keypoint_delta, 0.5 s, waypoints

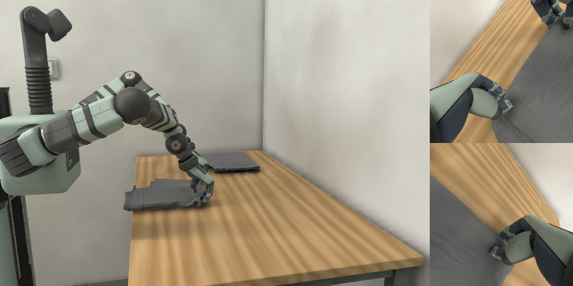R -48 403 1069, -13 99 -1, 99 13 0, 4, tips 12 25 104, 18 42 105, 2 41 105, -11 40 103. L -70 402 1254, -10 98 -15, -99 -8 14, 2, tips 17 -29 103, 17 -46 105, 1 -41 106, -10 -39 102. Base. Camera 419, 0 20 98, 100 1 0

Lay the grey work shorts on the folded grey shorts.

R495493498507501499498499499t505535484i497478488m502489495r500498499 L494493500507501501498500502t501469485i499522490m503513494r500501500 B500500500
